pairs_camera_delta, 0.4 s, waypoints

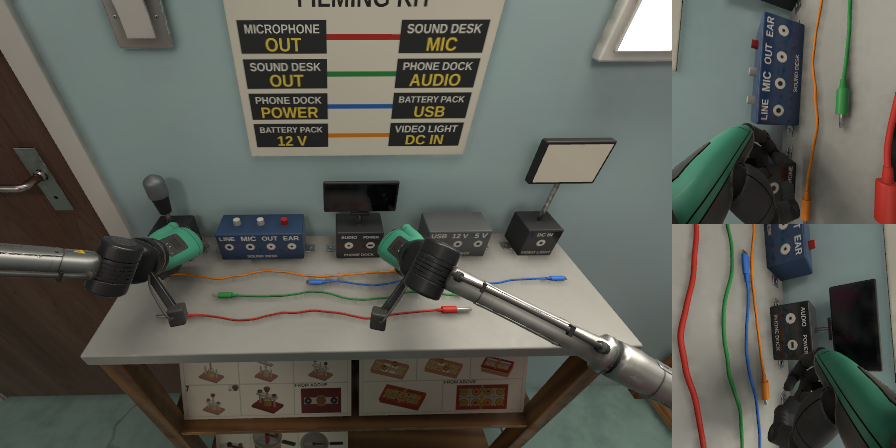R 142 83 630, 47 36 81, -60 -54 59, 9, tips 18 30 107, 18 64 108, 6 44 75, -10 40 66, -21 39 60. L -311 79 638, -47 36 81, -59 55 -59, 9, tips 17 -29 107, 18 -64 108, 6 -43 75, -10 -40 66, -21 -39 59. Base. Head 0 34. Camera 500, 0 -78 -63

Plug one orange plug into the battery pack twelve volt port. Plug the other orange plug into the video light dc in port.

R: position x=+0 y=+4 z=+20 rotation rx=+0.3 ry=+1.1 rz=+0.8 grip=+1 thumb thumb_x=+0 thumb_y=+0 thumb_z=+0 index index_x=+0 index_y=+0 index_z=+0 middle middle_x=+0 middle_y=+0 middle_z=+0 ring ring_x=+0 ring_y=+0 ring_z=+0 little little_x=+0 little_y=+0 little_z=+0 | L: position x=+1 y=+4 z=+16 rotation rx=-0.2 ry=-1.0 rz=-0.9 grip=-1 thumb thumb_x=+0 thumb_y=+0 thumb_z=+0 index index_x=+0 index_y=+0 index_z=+0 middle middle_x=+0 middle_y=+0 middle_z=+0 ring ring_x=+0 ring_y=+0 ring_z=+0 little little_x=+0 little_y=+0 little_z=+0 | head pan=+0.0 tilt=-0.1
